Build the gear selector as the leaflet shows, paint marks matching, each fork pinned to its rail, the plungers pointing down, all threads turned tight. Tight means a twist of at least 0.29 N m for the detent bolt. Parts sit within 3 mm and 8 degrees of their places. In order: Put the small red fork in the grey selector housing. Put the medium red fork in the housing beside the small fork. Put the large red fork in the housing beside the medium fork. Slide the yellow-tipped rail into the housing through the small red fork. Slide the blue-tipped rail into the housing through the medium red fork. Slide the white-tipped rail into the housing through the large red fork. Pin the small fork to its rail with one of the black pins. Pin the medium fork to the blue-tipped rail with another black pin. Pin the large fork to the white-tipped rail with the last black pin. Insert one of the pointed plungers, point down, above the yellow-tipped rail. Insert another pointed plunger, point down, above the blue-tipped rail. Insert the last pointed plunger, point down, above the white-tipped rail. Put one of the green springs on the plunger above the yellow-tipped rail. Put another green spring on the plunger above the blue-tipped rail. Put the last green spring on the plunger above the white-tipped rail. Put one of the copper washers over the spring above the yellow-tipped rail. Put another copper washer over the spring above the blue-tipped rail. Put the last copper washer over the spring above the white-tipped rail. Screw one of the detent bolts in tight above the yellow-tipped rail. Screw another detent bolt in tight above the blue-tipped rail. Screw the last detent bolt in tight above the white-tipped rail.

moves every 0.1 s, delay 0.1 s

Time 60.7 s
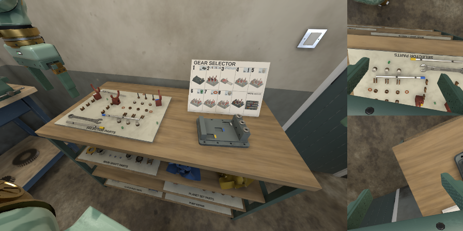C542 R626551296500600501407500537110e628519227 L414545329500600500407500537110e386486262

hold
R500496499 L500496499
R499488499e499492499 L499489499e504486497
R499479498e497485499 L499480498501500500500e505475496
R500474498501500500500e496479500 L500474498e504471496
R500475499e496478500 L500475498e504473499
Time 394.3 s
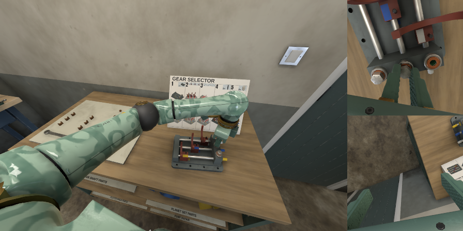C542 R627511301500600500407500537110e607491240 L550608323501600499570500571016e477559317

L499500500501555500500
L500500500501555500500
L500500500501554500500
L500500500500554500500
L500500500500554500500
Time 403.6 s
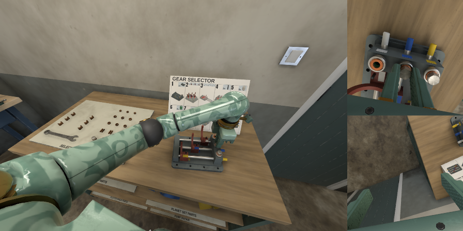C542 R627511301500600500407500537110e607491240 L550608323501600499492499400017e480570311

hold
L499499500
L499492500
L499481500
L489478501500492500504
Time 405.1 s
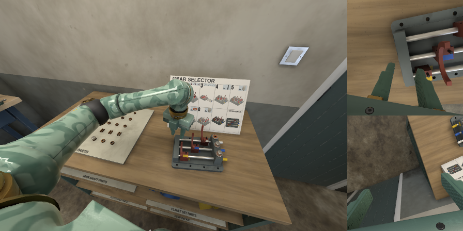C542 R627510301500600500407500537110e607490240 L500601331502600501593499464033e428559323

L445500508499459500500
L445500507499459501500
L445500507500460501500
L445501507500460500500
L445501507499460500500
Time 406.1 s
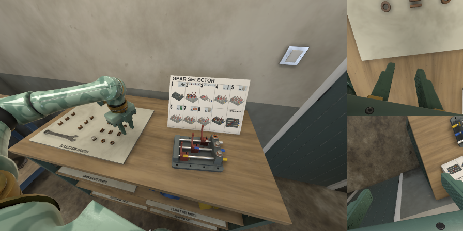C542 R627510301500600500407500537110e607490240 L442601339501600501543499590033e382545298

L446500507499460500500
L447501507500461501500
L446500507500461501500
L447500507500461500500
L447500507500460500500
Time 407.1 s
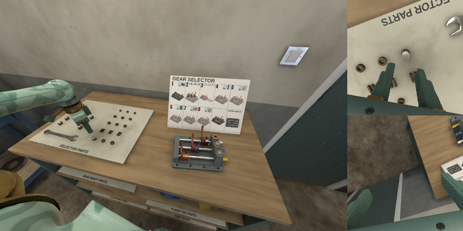C542 R627510301500600500407500537110e607490240 L395612347500600500429500570033e372537280

L500511500
hold
hold
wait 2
L500510497
L500521494500499500500
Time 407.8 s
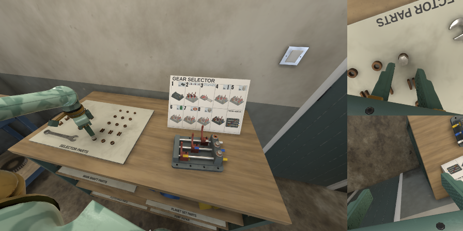C542 R627510301500600500407500537110e607490240 L394615347500600501429500570033e372538281

L500521495
L500515498
L500508499
hold
hold
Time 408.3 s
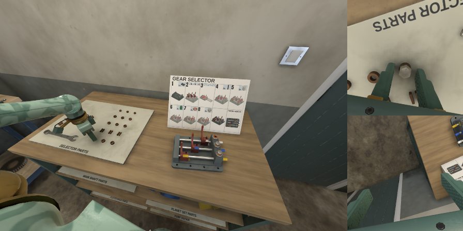C542 R627510301500600500407500537110e607490240 L394623345500600500428500569033e372539282

L500499500500500500467
hold
hold
hold
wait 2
L500492500
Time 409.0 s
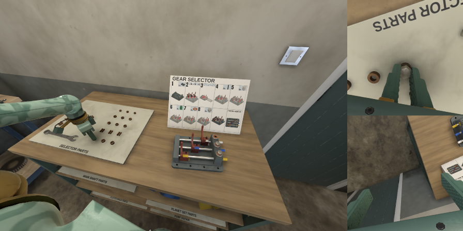C542 R627510301500600500407500537110e607490240 L394623345500600500428500569016e372539282

L500483500
L500470499
L501460499
L508455498499499500500
L518456498499497500500
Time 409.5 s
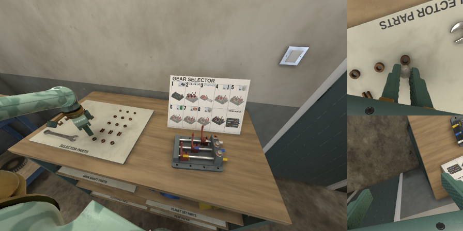C542 R627510301500600500407500537110e607490240 L395609345500600501428499569016e371535278

L534471498499495500500
L547488498499492500500
L553497497500491500500
L554500497500491500500
L554500496500491500500
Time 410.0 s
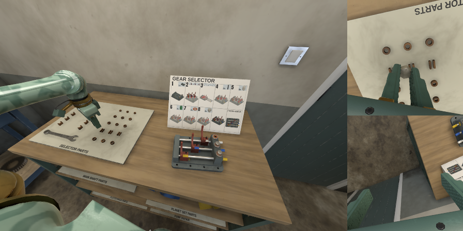C542 R627510301500600500407500537110e607490240 L416599344499600500420499560016e374540286

L555499496500491500500e519512531
L555499497500491499500e522511531
L554499497500491499500
L553501496499491500500
L553500497500491500500
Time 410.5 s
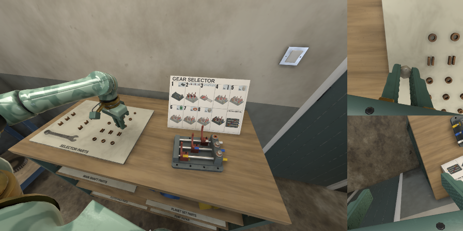C542 R628511301500600500407500537110e608491240 L445599342500600500411500545016e387547303

L554499497500490499500
L554499496500490499500
L554500496500491500500
L554500496501491500500
L554499497501491499500
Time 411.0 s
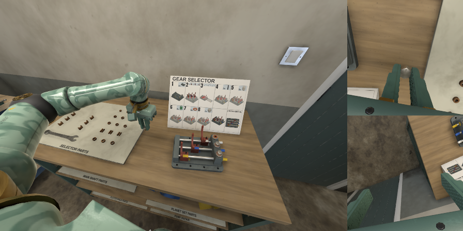C542 R628511301500600500407500537110e608491240 L474600340499600499404500529016e408550319

L554499497500491499500
L554499496500491499500
L554499496500491499500
L554499497501490499500
L554499497501490499500e550500506
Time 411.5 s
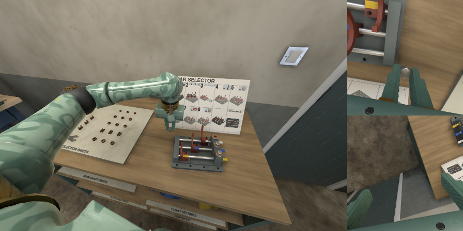C542 R628511301500600500407500537110e607491240 L503599338500600498401500513016e434548327

L554499496500491499500e551501502
L553499496500491499500
L554499496501491499500
L554499497501491499500
L553500497501491498500
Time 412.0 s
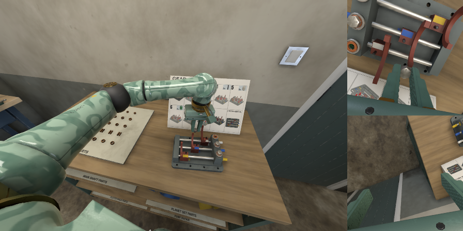C542 R627511301500600500407500537110e607491240 L532599335500600499400499495016e463546325

L550501497501491498500
L536509498501494499500
L520515499500497499500
L507513500
hold
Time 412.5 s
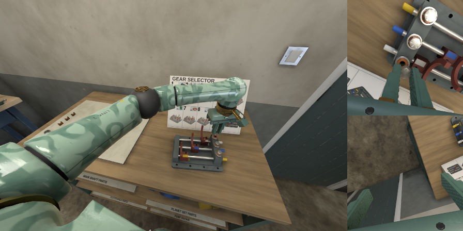C542 R627511301500600500407500537110e607491241 L551604334500600499401500484016e480548318

hold
hold
L500502501501499500500
L500505501
L500506500
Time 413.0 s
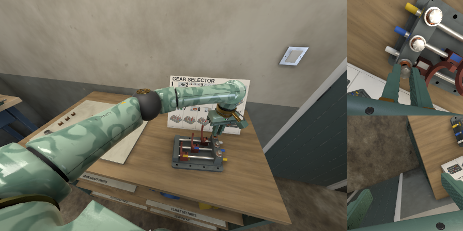C542 R627511301500600500407500537110e607491240 L551605334501600499401501483016e480549318

L500505500
hold
hold
hold
L500501500501522500500
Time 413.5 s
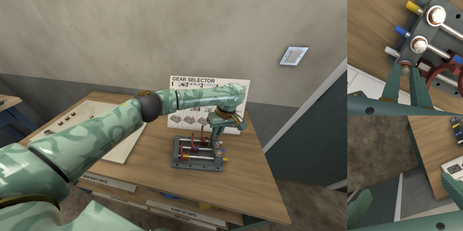C542 R627511301500600500407500537110e607491241 L551606335501600499401501483016e480550318

L500501500501544500500
L500501500500552500500
L500501500500553500500
L500501500500554500500
L500501500500554500500
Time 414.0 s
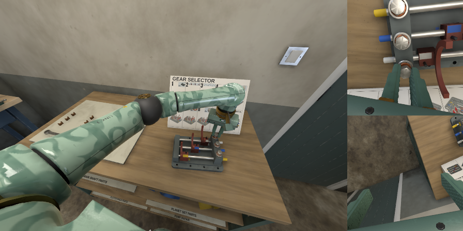C542 R628511301500600500407500537110e607491241 L551606335501600500419501558016e480553317

L500501500500554500500
L500501500501553500500
L500501500501553500500
L500501500500553500500
L500501500500554500500
